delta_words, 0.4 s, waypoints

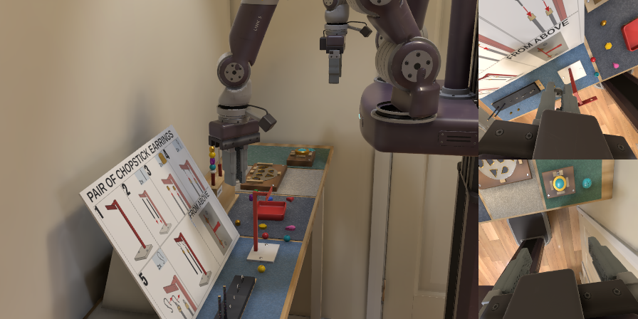R 277 306 1690, 1 100 1, 23 -1 97, 94. L -18 407 1112, -1 100 0, 80 1 60, 14. Base. Camera 1389, -1 31 95, 100 2 0

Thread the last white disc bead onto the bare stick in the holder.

R away 1 tipaway 0 L left 16 up 38 away 91 ccw 13 tipright 1 close 14 B500500500
